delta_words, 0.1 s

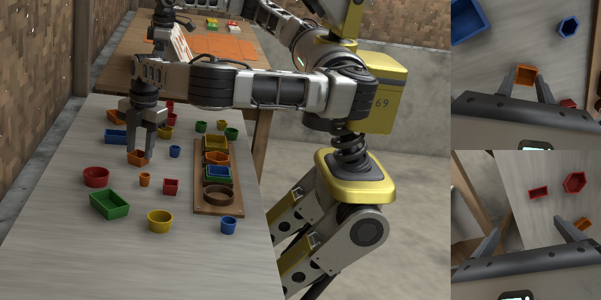R -142 448 1605, 0 100 0, 5 0 -100, 110. L -133 546 1174, 0 100 0, 89 0 -45, 41. Base. Camera 581, 6 40 91, 99 -14 0

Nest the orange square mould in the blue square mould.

R right 0 L up 9 close 4 B500500500
